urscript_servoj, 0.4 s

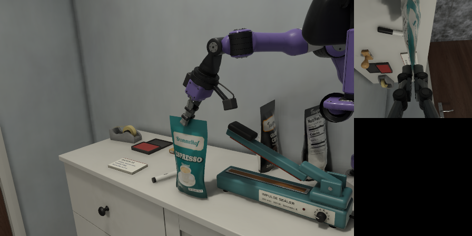R joints -46 33 61 41 57 6, 393 258 217, 50 1 -87, 0 100 1, 2. Camera -56 785 401, 65 -71 -25, -75 -66 -7
servoj([-0.8104, 0.5738, 1.0625, 0.7123, 0.9991, 0.1102])
rq_move(249)

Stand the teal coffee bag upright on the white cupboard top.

servoj([-0.7612, 0.5178, 1.0615, 0.6669, 1.0278, 0.0969])
rq_move(254)
